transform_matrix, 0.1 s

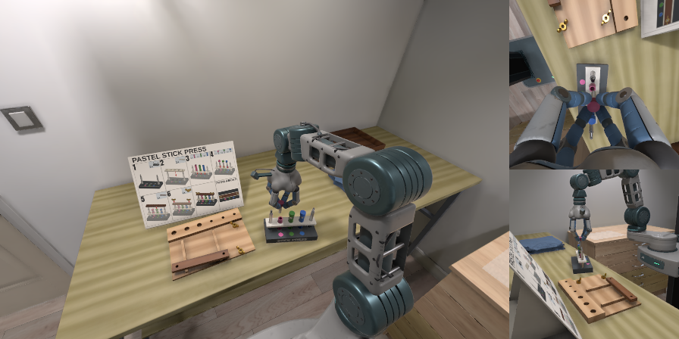R 490 -117 173, 3 0 -100, 54 -84 2, 17, tips 0 -19 156, 17 0 157, 0 17 157, -18 0 157. Base. Camera 22 136 725, 75 -24 -61, -31 -95 0
matrix: 0.840 0.541 0.028 0.490 0.542 -0.841 -0.004 -0.117 0.022 0.019 -1.000 0.173; gripper: 0.017; thumb: 0.000 -0.019 0.156; index: 0.017 0.000 0.157; middle: 0.000 0.017 0.157; ring: -0.018 0.000 0.157
base: 0.000 0.000 0.000

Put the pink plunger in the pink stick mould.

matrix: 0.854 0.520 0.001 0.487 0.520 -0.854 -0.005 -0.120 -0.002 0.004 -1.000 0.154; gripper: 0.002; thumb: 0.000 -0.009 0.151; index: 0.000 0.000 0.148; middle: 0.000 0.000 0.148; ring: 0.000 0.000 0.148
